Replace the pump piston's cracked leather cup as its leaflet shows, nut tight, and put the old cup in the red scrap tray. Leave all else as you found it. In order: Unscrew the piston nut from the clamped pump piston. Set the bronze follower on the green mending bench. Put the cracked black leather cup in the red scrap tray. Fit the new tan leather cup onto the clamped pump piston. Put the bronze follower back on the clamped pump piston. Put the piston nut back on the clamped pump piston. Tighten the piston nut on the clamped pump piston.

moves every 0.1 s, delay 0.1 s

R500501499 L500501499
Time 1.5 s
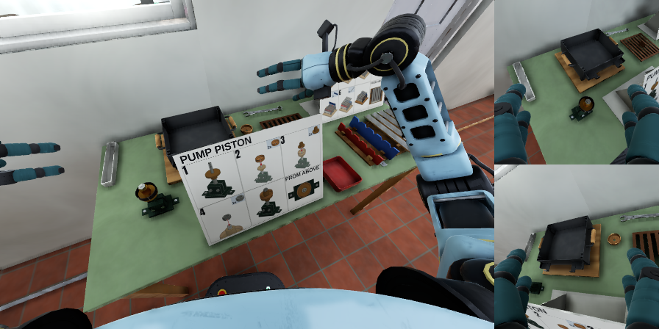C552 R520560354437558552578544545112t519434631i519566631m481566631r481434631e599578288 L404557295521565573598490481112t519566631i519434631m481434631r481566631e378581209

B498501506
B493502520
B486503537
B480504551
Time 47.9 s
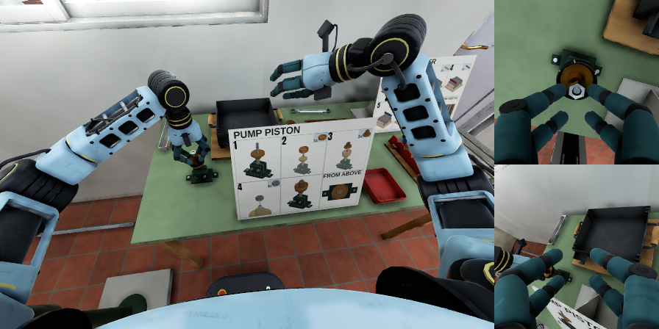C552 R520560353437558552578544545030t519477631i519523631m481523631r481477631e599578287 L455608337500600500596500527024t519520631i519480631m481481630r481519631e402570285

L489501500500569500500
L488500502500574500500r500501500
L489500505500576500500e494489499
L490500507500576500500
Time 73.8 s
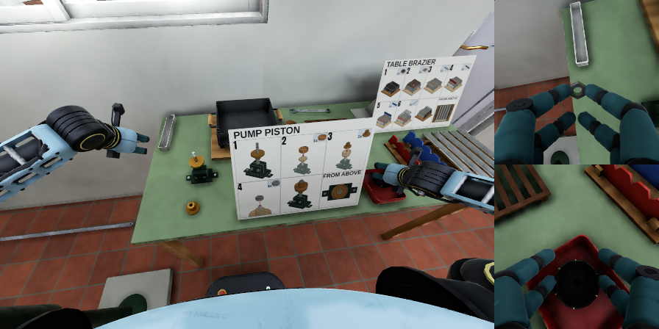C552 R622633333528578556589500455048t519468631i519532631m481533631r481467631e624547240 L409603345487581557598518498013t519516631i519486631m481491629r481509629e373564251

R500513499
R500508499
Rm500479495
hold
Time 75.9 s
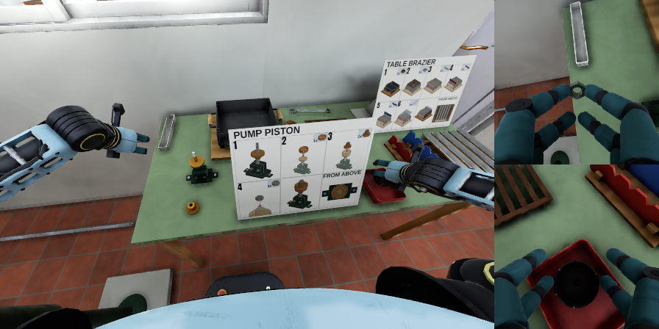C552 R622626335527577557590500457069t519457631i519542631m481538631r481462631e624546239 L409603345487581557598518498013t519515630i519486631m481491629r481509629e373564251

R492467539502480500500m500505500r500495500
R489473550502472500500
R487477557503466500500
R487480558503464500500m500501500
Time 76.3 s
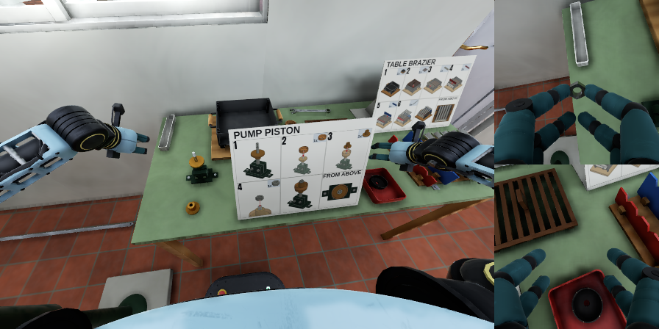C552 R619616350510577563599500484069t519457631i519543631m481542631r481458631e624548244 L409603345487581557598518498013t519515630i519486631m481491629r481509629e373564251

R488482554504467500500
R490485543504474500500
R493490530503481500500
R496494516
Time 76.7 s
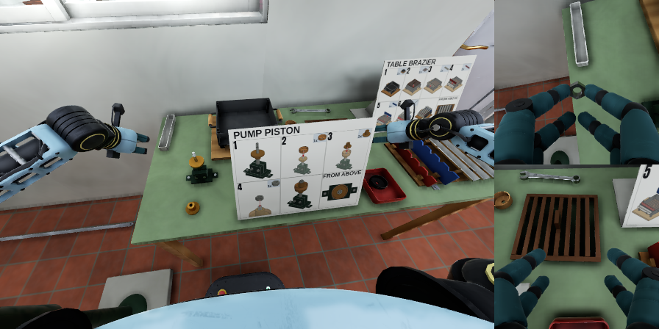C552 R615611366489575565599500516069t519457631i519543631m481543631r481458631e622555255 L409603345487581557598518498013t519515630i519486631m481491629r481509629e373564250

R498498506501495500500
hold
hold
hold
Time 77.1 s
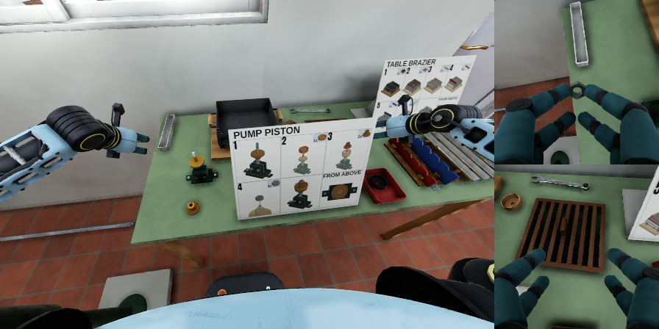C552 R614610368486575565598500521069t519457631i519543631m481543631r481458631e622556257 L409603345487581557598518498013t519515630i519486631m481491629r481509629e373564250

hold
B499498502
B497492509
B495483519
B492474529
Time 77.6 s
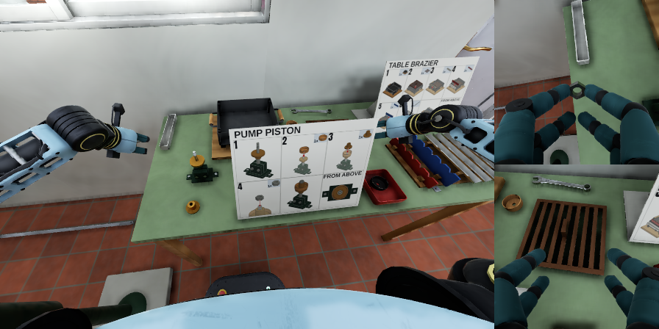C552 R615610368487575565598500520069t519457631i519543631m481543631r481458631e623556256 L410604345487581557598518498013t519515630i519486631m481491629r481509629e374564250

B490466538
B488459546
B486452554
B484446560
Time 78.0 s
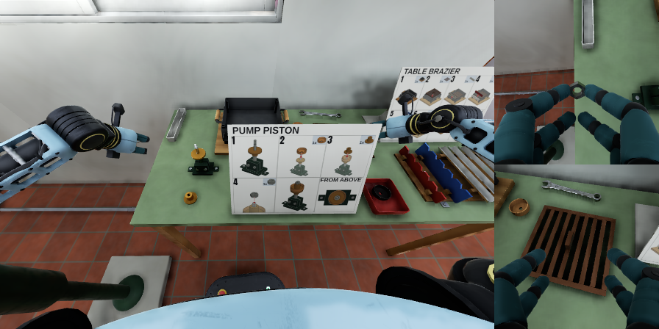C552 R615610368486575565598500520069t519457631i519543631m481543631r481458631e622556256 L410603345487581557598518498013t519515630i519486631m481491629r481509629e374564250

B483441566
B483437570
B482434573
B482433575
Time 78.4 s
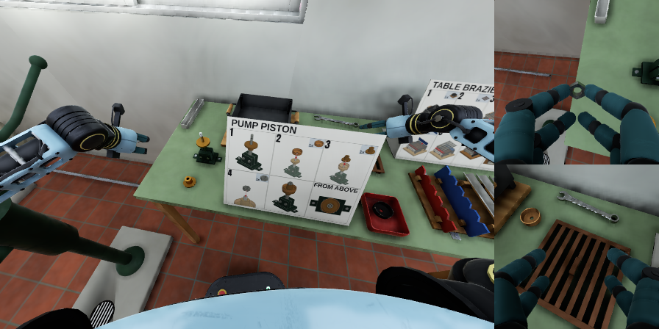C552 R614610368486575565598500520069t519457631i519543631m481543631r481458631e622556257 L409603345487581557598518498013t519515630i519486631m481491629r481509629e374564251

B482433575
B482434573
B483437570
B484441566
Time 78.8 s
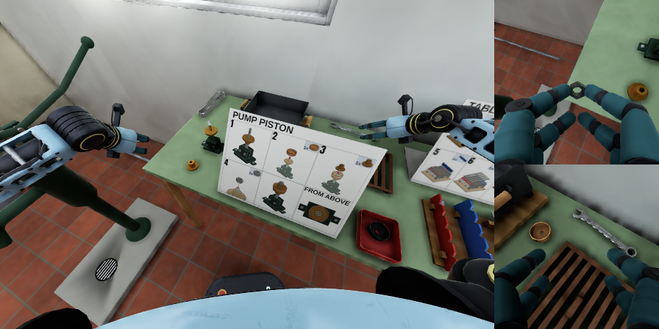C552 R614610368486574565598500520069t519457631i519543631m481543631r481458631e622556257 L409603345487581558598518498013t519515630i519486631m481491629r481509629e373564251

B485446561
B486451555
B487458547
B489466538
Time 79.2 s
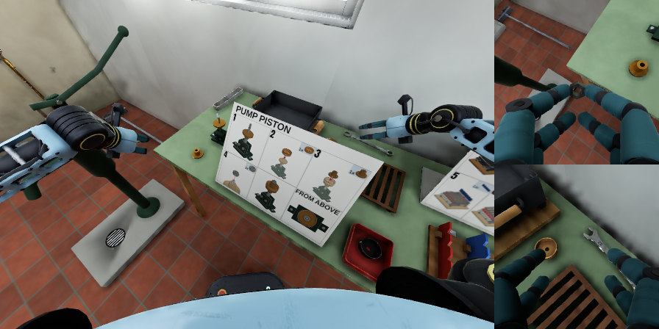C552 R614610368486575565598500520069t519457631i519543631m481543631r481458631e621556257 L409603345487581557598518498013t519515630i519486631m481491629r481509629e373564251

B492474529
B495483520
B497492510
hold
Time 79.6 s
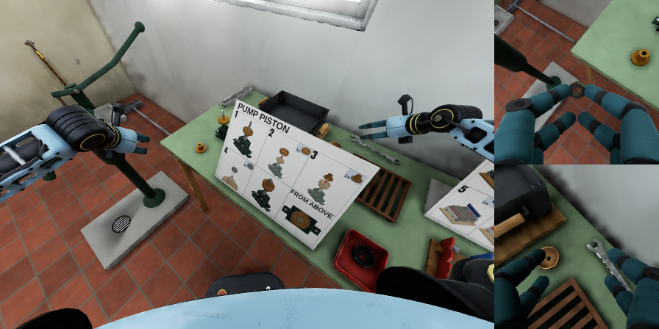C552 R614610368486575565598500520069t519457631i519543631m481543631r481458631e621556256 L409603345486581557598518498013t519515630i519486631m481491629r481509629e372564251

hold
hold
hold
R497504500500498500500
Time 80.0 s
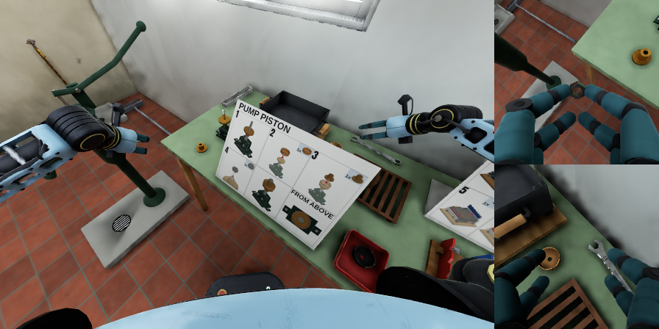C552 R614610368486575565598500520069t519457631i519543631m481543631r481458631e622556256 L409603345487581557598518498013t519515630i519486631m481491629r481509629e373564250

R492508502500496500500
R484515505500492500500
R477522508500489500500
R471529510500486500500
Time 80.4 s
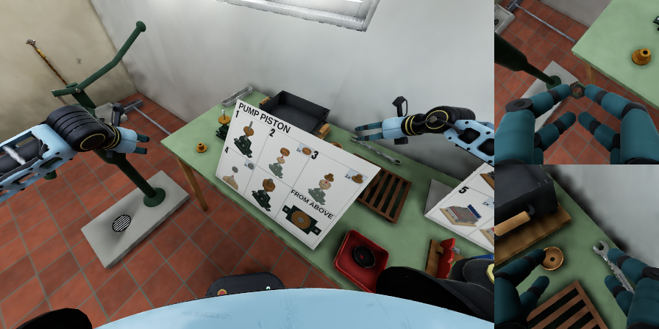C552 R610614370481575564596500528069t519457631i519543631m481543631r481458631e621558259 L409603345487581557598518498013t519515630i519486631m481491629r481509629e373564251

R467533512501484500500
R467533513501485500500
R469531514501488500500
R474526513500493500500
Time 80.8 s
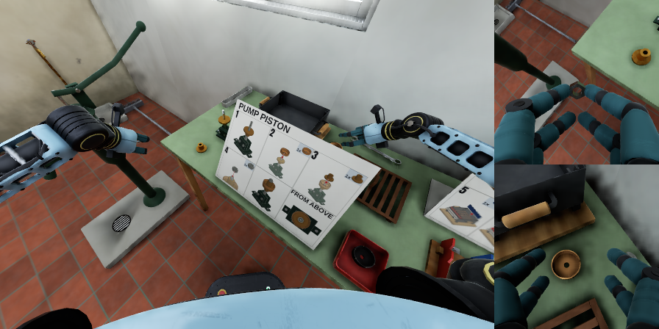C552 R601623373472574561591500542069t519457631i519543631m481543631r481457631e619563265 L409603345487581557598518498013t519515630i519486631m481491629r481509629e373564250

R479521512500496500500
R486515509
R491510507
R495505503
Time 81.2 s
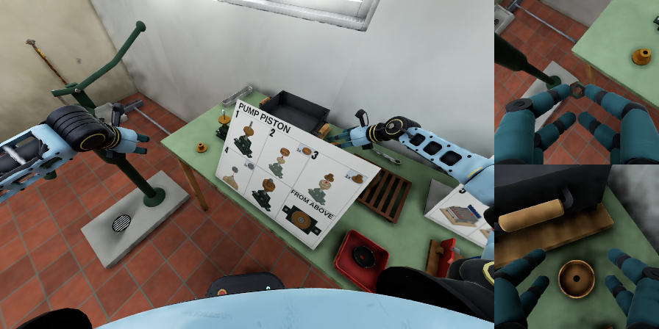C552 R594630378469574559588500547069t519457631i519543631m481543631r481457631e614569272 L409603345487581557598518498013t519515630i519486631m481491629r481509629e373564250

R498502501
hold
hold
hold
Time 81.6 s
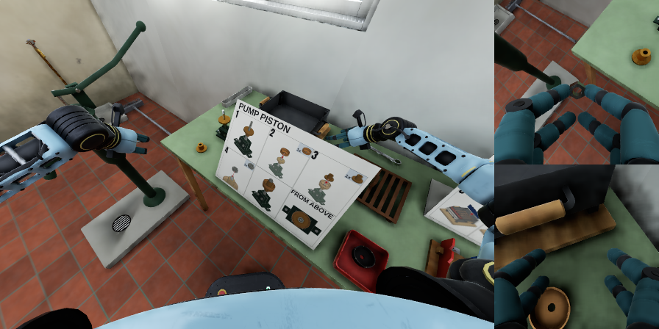C552 R593631378469574559588500547069t519457631i519543631m481543631r481457631e614570272 L409603345487581557598518498013t519515630i519486631m481491629r481509629e373564250

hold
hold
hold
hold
